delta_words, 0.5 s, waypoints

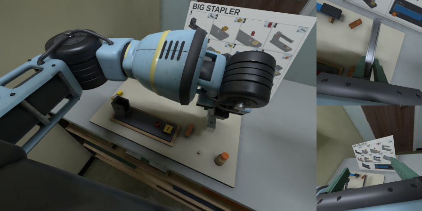R 366 38 189, -11 38 92, 97 26 1, 110. L 165 332 258, 13 89 44, 96 0 -28, 22. Base. Head 16 51. Camera 1232, 0 78 63, 100 0 0

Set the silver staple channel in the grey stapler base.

R right 0 tipaway 0 L left 80 up 15 away 1 cw 36 close 9 B500500500
